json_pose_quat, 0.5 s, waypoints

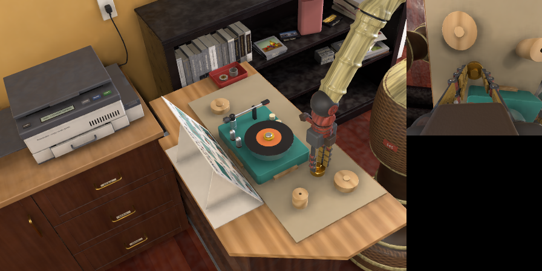R 519 -62 53, 0 0 -100, 100 3 0, 36. Camera 1277 581 1207, -33 -63 -71, -81 57 -13
{"arm": {"position": [0.519, -0.062, 0.053], "rotation": [0.003, 0.698, 0.716, 0.001], "gripper": 0.036}}

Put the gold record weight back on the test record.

{"arm": {"position": [0.520, -0.063, 0.054], "rotation": [0.004, 0.695, 0.719, 0.003], "gripper": 0.010}}
